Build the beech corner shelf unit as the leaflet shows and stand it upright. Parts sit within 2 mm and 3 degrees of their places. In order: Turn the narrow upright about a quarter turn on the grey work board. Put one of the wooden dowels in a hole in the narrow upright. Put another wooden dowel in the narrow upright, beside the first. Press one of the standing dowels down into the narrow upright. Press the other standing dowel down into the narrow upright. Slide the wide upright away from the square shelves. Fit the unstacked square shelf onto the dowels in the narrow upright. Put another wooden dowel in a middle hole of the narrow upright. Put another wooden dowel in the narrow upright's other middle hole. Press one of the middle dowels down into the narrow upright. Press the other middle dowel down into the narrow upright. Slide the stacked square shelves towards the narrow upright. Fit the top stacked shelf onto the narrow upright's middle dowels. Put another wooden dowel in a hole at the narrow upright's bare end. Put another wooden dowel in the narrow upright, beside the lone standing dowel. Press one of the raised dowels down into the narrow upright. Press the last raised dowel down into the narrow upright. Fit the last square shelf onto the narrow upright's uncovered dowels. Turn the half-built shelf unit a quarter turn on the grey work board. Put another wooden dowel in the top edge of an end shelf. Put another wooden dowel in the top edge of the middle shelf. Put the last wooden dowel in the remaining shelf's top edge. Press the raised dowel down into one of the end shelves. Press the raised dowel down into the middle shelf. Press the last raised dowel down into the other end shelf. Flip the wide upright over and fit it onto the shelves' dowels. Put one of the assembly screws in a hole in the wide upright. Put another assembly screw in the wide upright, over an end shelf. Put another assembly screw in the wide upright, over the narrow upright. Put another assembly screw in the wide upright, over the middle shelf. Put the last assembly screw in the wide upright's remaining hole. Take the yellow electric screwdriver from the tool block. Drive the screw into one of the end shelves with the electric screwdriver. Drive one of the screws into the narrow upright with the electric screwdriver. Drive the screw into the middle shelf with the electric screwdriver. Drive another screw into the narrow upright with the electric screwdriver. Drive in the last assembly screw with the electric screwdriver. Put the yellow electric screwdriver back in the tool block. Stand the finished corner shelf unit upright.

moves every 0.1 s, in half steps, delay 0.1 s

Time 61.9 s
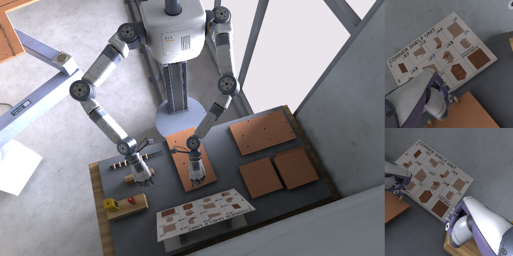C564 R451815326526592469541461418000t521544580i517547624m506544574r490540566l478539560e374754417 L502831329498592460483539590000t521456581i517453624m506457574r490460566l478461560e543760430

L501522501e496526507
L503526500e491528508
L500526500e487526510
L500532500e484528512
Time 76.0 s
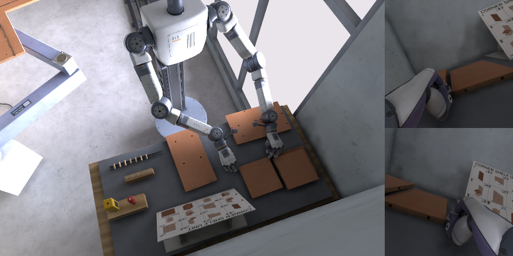C564 R561844355547579461516449415000t521544580i517551626m506544574r490540566l478539560e457797420 L607844372488579441461551577000t521456581i517450625m506457574r490460566l478461560e591789495

R486496566518496505500i501495499 L458496555515504507500
R485496570515496504500 L458498557515504507500i500503499e555442533
R485498570513496502500i501494498 L457500559513502507500e543452533
R485498568510496502500i501495498 L458500557510502507500i501503499
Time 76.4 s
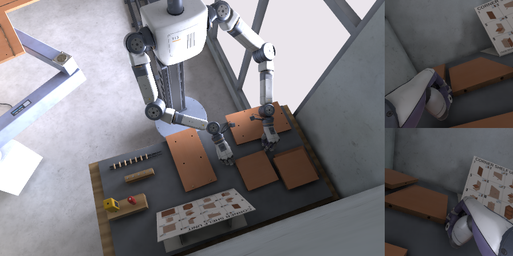C564 R555844367543585470518459411000t521544580i516552626m506544574r490540566l478539560e448800421 L601843383485585450459541582000t521456581i517451625m506457574r490460566l478461560e602778503

R488498559508496500500 L461500549
R491498548506496500500i501494498 L468500536504504504500
R487496527i501492498 L487498524
R482494501i501492498e476496490 L510496507
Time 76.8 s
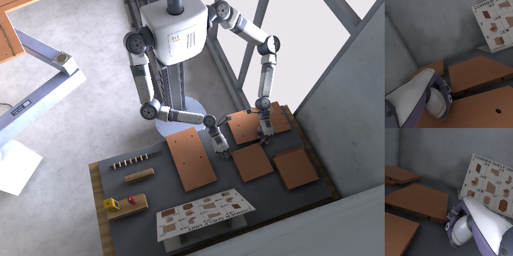C564 R551844376543587474519463409000t521544580i516552626m506544574r490540566l478539560e443803423 L597843393483587453458537583000t521456581i517452624m506457574r490460566l478461560e605775510

R491494459i501493498e495484477 L529496469
R506498419497500500500e519474471 L539496431497500500500
R524500396496500499500i500501500e544470471 L540498400496500499500
R533500393496500499500i500502501e558466474 L537502395496500499500
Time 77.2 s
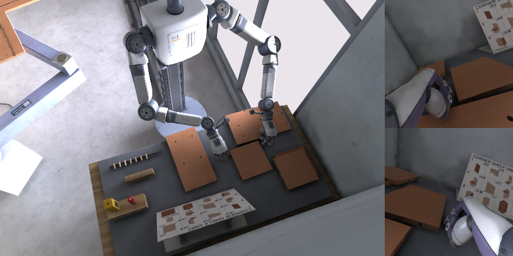C564 R551843366544586473519462409000t521544580i518545624m506544574r490540566l478539560e446798418 L603843385482586452459538583000t521456581i518455624m506457574r490460566l478461560e602775499

R531498409496500499500e558468480 L531498409494500497500
R522496434496500499500e548472487 L522498434
R510496465i499502501 L512498466
hold
